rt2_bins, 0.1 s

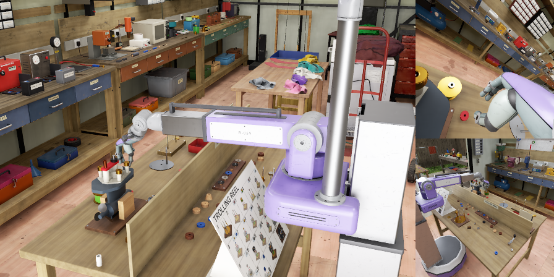R 788 -75 156, 0 0 -100, 94 -34 0, 32, tips 15 24 122, 23 71 123, 6 71 123, -9 31 78, -18 32 70. Base. Camera -116 1384 907, 33 -87 -36, -94 -35 0

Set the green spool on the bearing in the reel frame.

0 132 131 125 128 128 142 167 128 128 128 128 128 128 128 128 128 128 128 128 128 128 128 128 128 128
